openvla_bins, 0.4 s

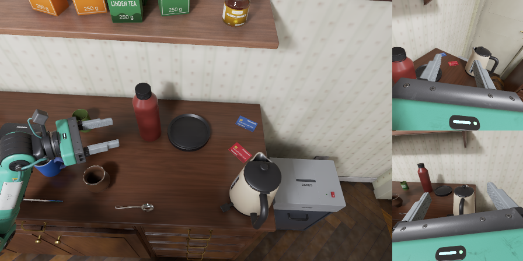R 230 287 534, -15 -79 60, 98 -18 1, 110. L -221 6 702, 90 -21 38, 39 77 -50, 62. Camera 975, 4 -55 -83

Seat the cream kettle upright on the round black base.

128 128 128 128 128 128 255 188 170 145 143 120 173 144
